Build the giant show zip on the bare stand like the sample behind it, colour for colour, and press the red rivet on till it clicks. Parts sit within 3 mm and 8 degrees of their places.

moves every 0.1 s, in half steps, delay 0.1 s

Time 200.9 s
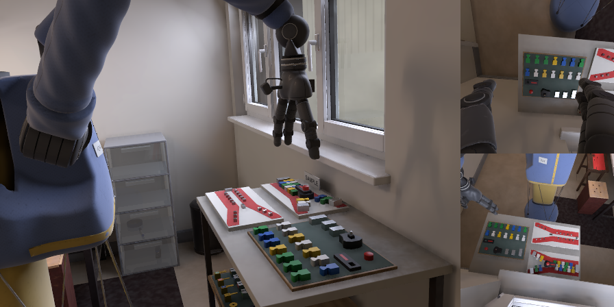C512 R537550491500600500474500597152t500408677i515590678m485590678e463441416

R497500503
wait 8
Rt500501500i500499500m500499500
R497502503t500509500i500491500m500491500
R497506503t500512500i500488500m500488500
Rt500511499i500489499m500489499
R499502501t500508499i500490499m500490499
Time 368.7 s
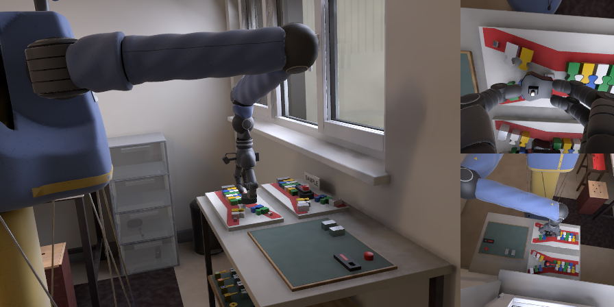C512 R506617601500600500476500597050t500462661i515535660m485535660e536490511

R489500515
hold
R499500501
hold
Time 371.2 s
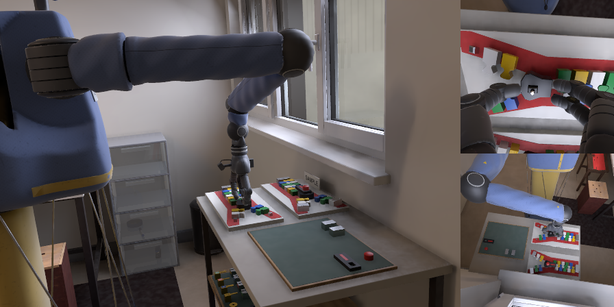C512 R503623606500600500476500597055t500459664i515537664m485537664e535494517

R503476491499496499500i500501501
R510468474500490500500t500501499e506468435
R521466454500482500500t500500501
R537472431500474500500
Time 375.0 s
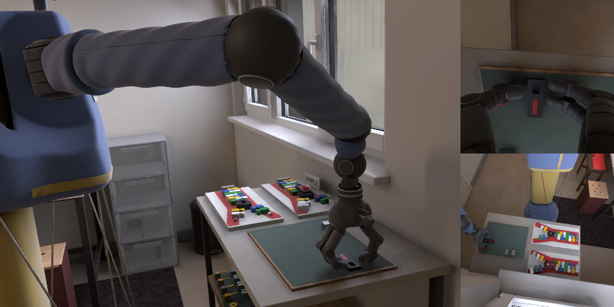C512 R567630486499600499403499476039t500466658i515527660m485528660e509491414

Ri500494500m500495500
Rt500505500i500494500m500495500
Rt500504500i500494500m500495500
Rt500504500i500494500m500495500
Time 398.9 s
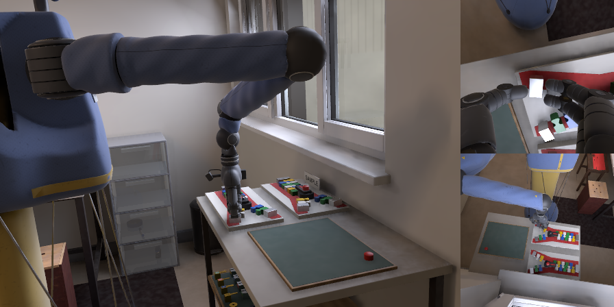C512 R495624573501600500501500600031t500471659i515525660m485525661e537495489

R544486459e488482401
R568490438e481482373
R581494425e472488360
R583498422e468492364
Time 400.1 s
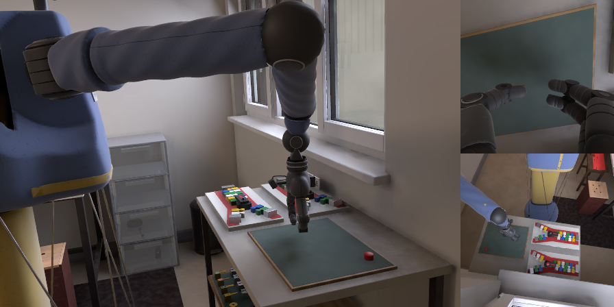C512 R545621528500600500501500600035t500470659i515528661m485528661e523487438

R582508423
R582508426499500499500
R582508426e480504465
R579510429
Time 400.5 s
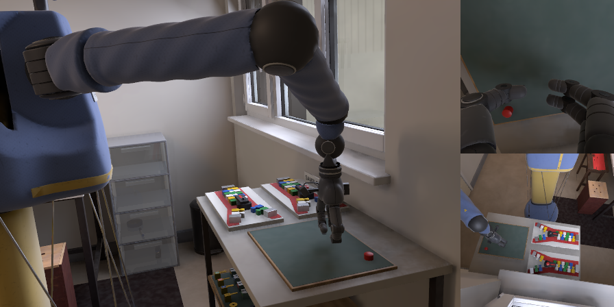C512 R564623511500600501502499600035t500470659i515528661m485528661e518488429

R571508435499500499500
R557510444
R544504462
R526502478
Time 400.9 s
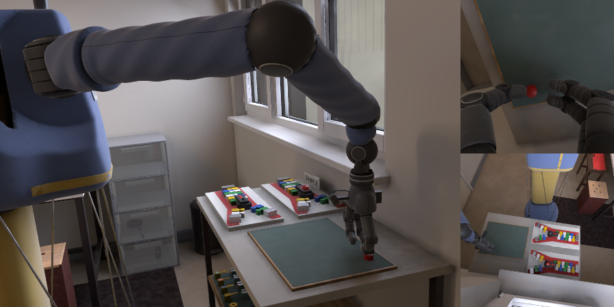C512 R580625497499600500502500600035t500470659i515528661m485528661e517488426

R510500493
R500500500
hold
hold
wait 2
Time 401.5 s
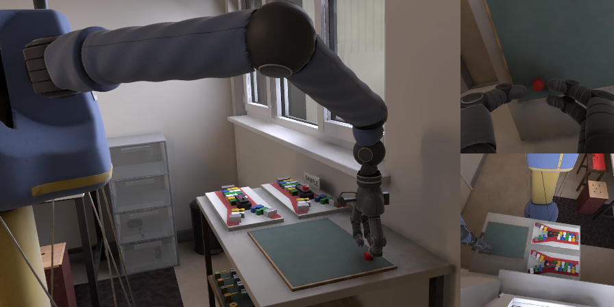C512 R582626495500600500502500600035t500470659i515528661m485528661e517488426

R496500504
hold
hold
hold
R496520502t500508500i500494500m500494500
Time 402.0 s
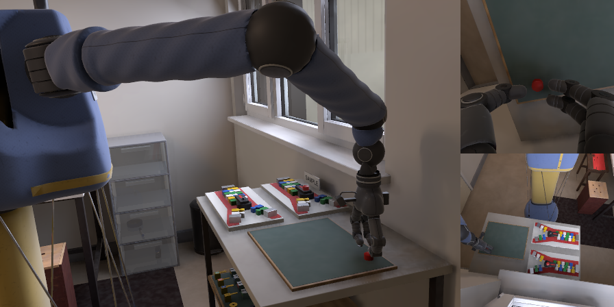C512 R582626495500600500502500600035t500470659i515528661m485528661e517488426

R496538502
R497530500i500494500m500494500
R499510501500502500500i500494500m500494500
Rt500501500i500494500m500494500
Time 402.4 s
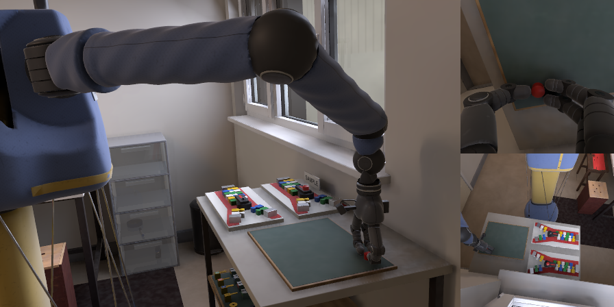C512 R582631495500600500502500600021t500478659i515522661m485522661e517491427

Rt500502500i500494500m500494500
Rt500503500i500494500m500494500
R497500500t500499499i500498499m500494499
Rt500501499m500499499
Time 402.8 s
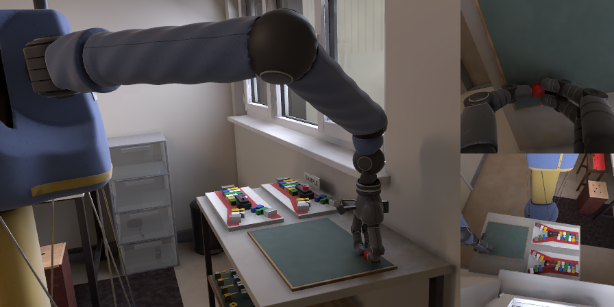C512 R582631495500600500502500600014t500479659i515516661m485516661e517491427

Rt500503498i500498498m500498498
Rt500504498m500499498
hold
Rt500504499i500496499m500497499
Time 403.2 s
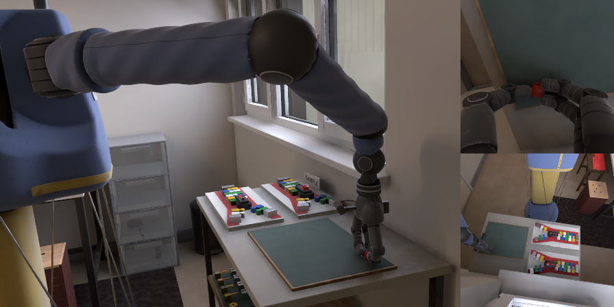C512 R582631495500600500502500600014t500479658i515516660m485515660e517491427

Rt500504499
R496498504
R490490510
R482482522i500496498m500496498
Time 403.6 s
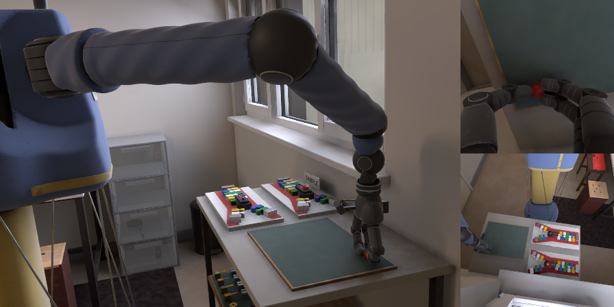C512 R582631495500600500502500600014t500479658i515516661m485515661e517491427

R464478551
R442480580e508500515
R433482593e514496524
R431482597t500504498e515500528
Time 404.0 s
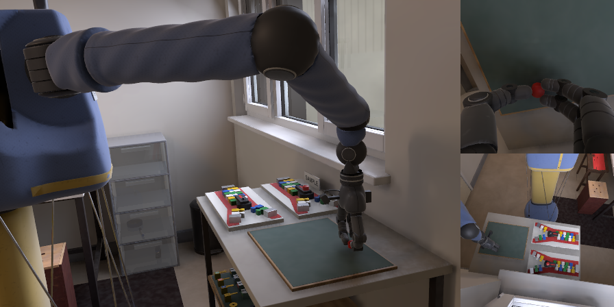C512 R573626508500600500503500600014t500479659i515516661m485515661e519490429

R429484598e515504528
R429484598501498501500e515506531
R430484596i500495497e515504533
R429486598t500505498m500495497
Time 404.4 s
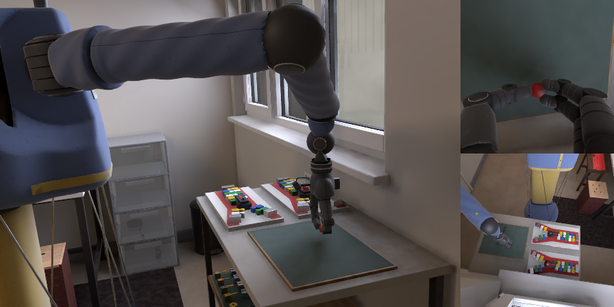C512 R558622529500600500502500600013t500480658i515516661m485515661e524488439

R426488598
R429484600
R427490599
R429490598
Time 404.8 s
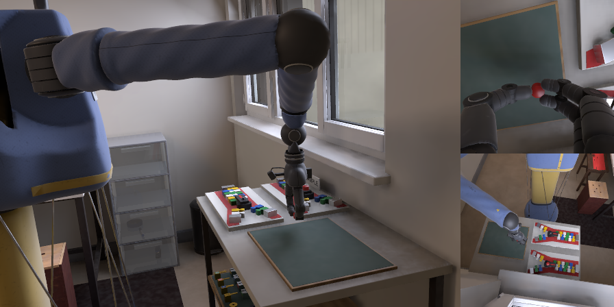C512 R542620550500600500502500600013t500480658i515515661m485515660e530489454

R427490599e517500564
R429492600e515496572
R426492600e513506569
R426494598e510514566
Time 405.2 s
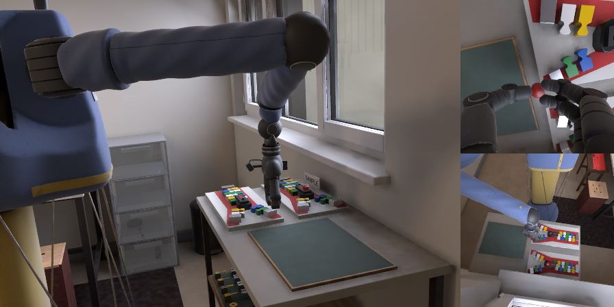C512 R526618572500600500502500600013t500480658i515515661m485515660e535488475

R429492600e507510572
R429496598e504512572
R435496587e501512561
R445498574501498501500e502512548
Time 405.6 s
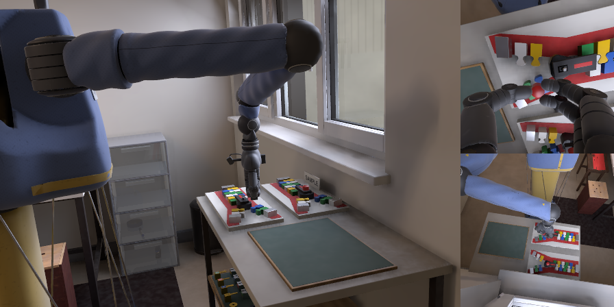C512 R511616593500600500502500600013t500480658i515515661m485515660e537490498

R461502554
R474502534
R488498516500500500500
R495502506
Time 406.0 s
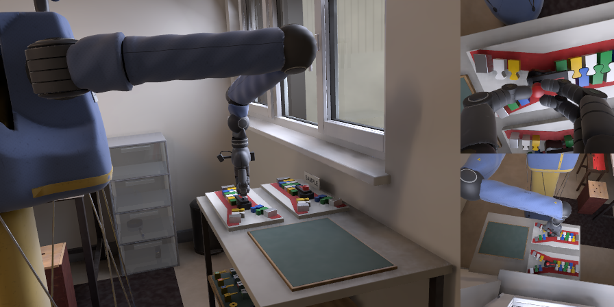C512 R503616604499600500501500600013t500480658i515515661m485515660e536491512

hold
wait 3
R497502500
R499502499
hold
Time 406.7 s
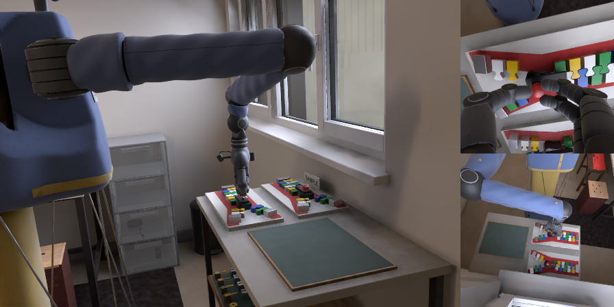C512 R503616604499600500501500600013t500480658i515515661m485515660e536492513

hold
hold
R497504500500504500500
R497508500501510501500
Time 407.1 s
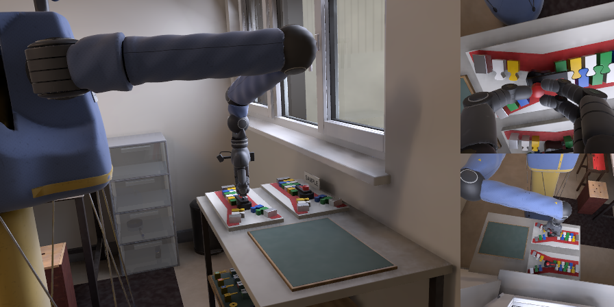C512 R503616604499600500501500600013t500480658i515515661m485515660e536492513

R499510501501512501500
R499510501501508501500
R497510503t500504499
R497510503
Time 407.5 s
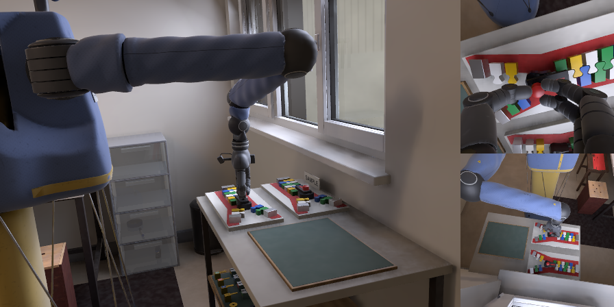C512 R503618603498600501508499600013t500480658i515515661m485515660e536494511

R499512501
hold
R497504500
hold
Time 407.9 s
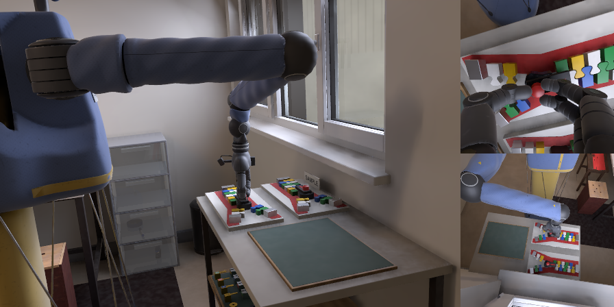C512 R503620604498600501508499600013t500479659i515515660m485515660e536495511

hold
R499502501
R499504501t500508496i500491495m500492496
R499506501t500514493i500487492m500488493
R499510501t500516492i500485492m500486493
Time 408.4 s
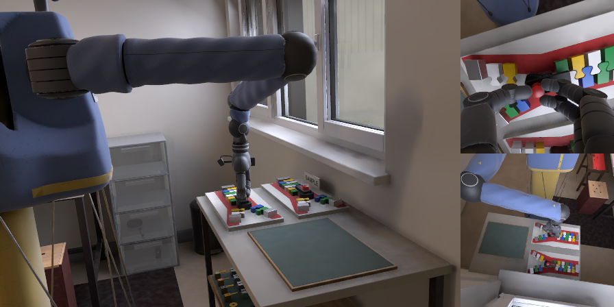C512 R503620604498600501508499600013t500480658i515515660m485515660e536496511

R497512500i500485492
R497514500m500486493
R497518500
R497520500
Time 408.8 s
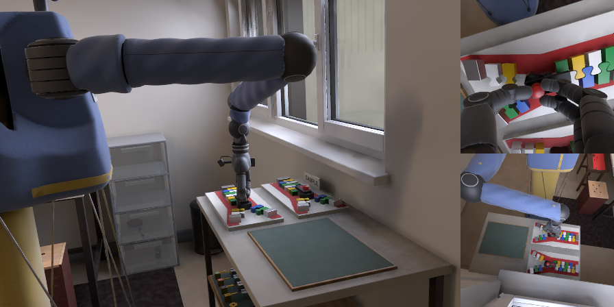C512 R503621604499600502508498600012t500480658i515515660m485515660e536496511

Rt500516492i500486493
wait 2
R497510500t500508496i500493497m500493497
R497502500t500500501i500499500m500499500
R497500500t500498500i500501500m500501500
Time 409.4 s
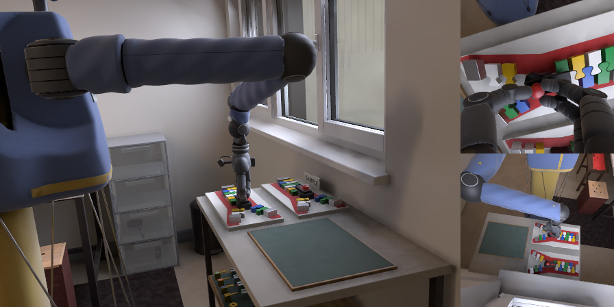C512 R503621604498600502508498600012t500480658i515515660m485515660e536497511

R497498500t500497500i500503500m500503500
R499496501t500496500i500504500m500504500
R497490503t500492500i500510500m500511500
R496478502t500486502i500518500m500518500
